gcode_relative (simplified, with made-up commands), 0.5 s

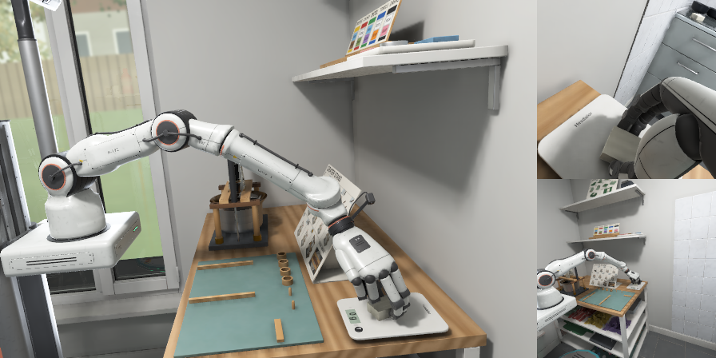R 872 -286 45, 27 7 -96, 27 -96 0, 44, tips 19 35 176, 33 99 178, 9 99 178, -15 61 79, -31 59 72. Base. Camera 589 -1141 554, 3 98 -21, 100 -5 -8

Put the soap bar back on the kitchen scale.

G91 G1 X-0.1 Y-0.1 Z-1.0 A0.3 B0.0 C0.2 S49.5
M100 (thumb) -3.2 -34.8 9.1
M100 (index) 1.8 19.7 4.2
M100 (middle) 0.7 17.5 5.1
